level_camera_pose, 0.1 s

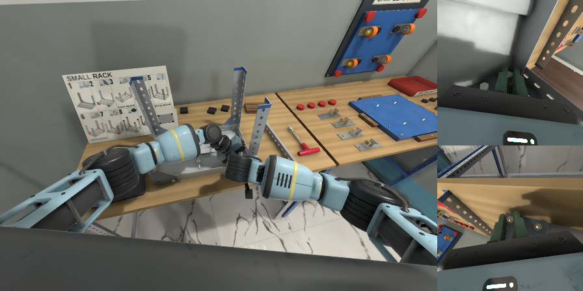R 126 551 361, 34 79 52, -86 48 -18, 18. L 117 550 395, 73 68 -9, 68 -72 14, 12. Base. Head 5 49. Camera 575, 0 75 66, 100 0 0
R531638340534579552414548482018 L529638349573568491568428514012 B500500500 E500500

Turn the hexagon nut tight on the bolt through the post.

R532638340530581550412544482000 L529637349573568491568428514000
